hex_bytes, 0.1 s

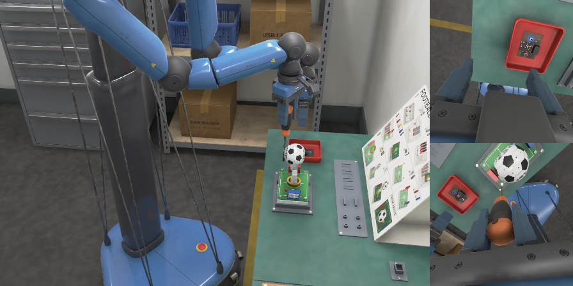R 186 805 1195, 0 100 0, -66 0 -75, 33. L 268 929 1392, 0 100 0, -15 0 -99, 84. Base. Camera 1045, -2 60 80, 100 3 0

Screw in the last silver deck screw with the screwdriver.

7FF8008007F980B7B7FFE8008008008008008001B0800800800
